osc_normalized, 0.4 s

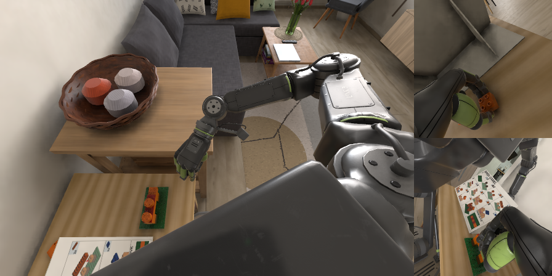R 254 -61 927, -21 26 -94, -48 82 33, 0, tips 21 44 80, 17 48 125, 6 43 74, -10 40 67, -22 39 60. L 65 493 721, -1 0 -100, 52 85 -1, 30, tips 15 -23 124, 24 -68 125, 6 -67 126, -10 -40 66, -21 -39 59. Base. Head -26 58. Camera 83 -29 1424, 48 -23 -85, -44 -90 0

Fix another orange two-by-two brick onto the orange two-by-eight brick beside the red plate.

[0.000, 0.000, 0.000, 0.000, 0.000, 0.000, 1.00, 0.000, 0.000, 0.000, 0.000, 0.000, 0.000, 0.000, 0.000, 0.000, 0.000, 0.000, 0.000, 0.000, 0.000, 0.000, 0.001, -0.001, 0.030, 0.000, 0.000, 0.000, 0.73, 0.006, -0.073, -0.017, -0.005, 0.025, -0.003, 0.000, 0.025, -0.011, 0.000, -0.007, -0.012, 0.003, 0.000, -0.010, 0.000, 0.000, 0.000, 0.000, 0.000]
